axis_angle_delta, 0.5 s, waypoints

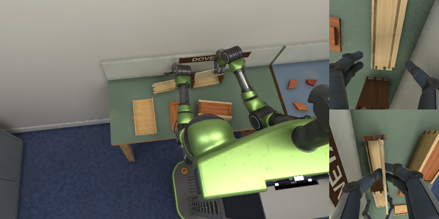R 617 -49 1005, -10 5 -99, -99 -10 9, 0, tips 0 -10 145, 12 6 145, -12 6 146. L 631 182 906, 0 0 -100, 99 12 0, 83, tips 0 51 146, 12 -49 147, -12 -50 147. Base. Camera -71 389 2256, 36 -8 -93, -13 -99 3

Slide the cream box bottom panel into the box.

right position: 0.0 0.0 -1.0; rotation: 1.00 0.00 0.00 1.4; thumb: 0.0 2.6 -1.5; index: 0.0 -2.4 -1.4; middle: 0.0 -2.7 -1.7
left position: 0.0 0.0 0.0; gripper: 8.3; thumb: 0.0 0.0 0.0; index: 0.0 0.0 0.0; middle: 0.0 0.0 0.0
base: 0.0 -0.1 0.0
